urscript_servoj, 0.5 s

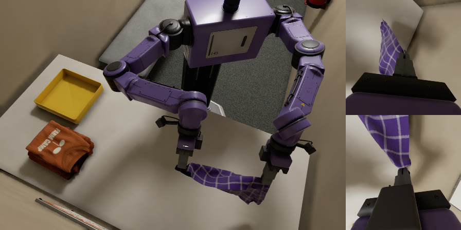R joints 89 57 111 101 -75 -119 11, 593 -317 356, 47 -20 -86, 79 -34 51, 2. L joints 107 -7 82 38 -60 -81 -44, 697 -71 357, 47 -20 -86, 79 -33 51, 3. Torso joints 777. Base. Camera 812 -414 1093, -47 12 -87, 21 98 2
servoj([1.5495, 0.9939, 1.9452, 1.7620, -1.3007, -2.0775, 0.1958]) # right
rq_move(249) # right
servoj([1.8593, -0.1165, 1.4244, 0.6634, -1.0525, -1.4110, -0.7620]) # left
rq_move(246) # left
set_torso([0.777])
set_base([0.000, 0.000, 0.0000])

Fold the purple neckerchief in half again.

servoj([1.4268, 1.0953, 1.8932, 1.9370, -1.4247, -1.9302, 0.2371]) # right
rq_move(241) # right
servoj([1.8052, 0.0556, 1.3555, 1.0167, -1.1919, -1.2830, -0.6040]) # left
rq_move(241) # left
set_torso([0.776])
set_base([0.000, 0.000, 0.0002])
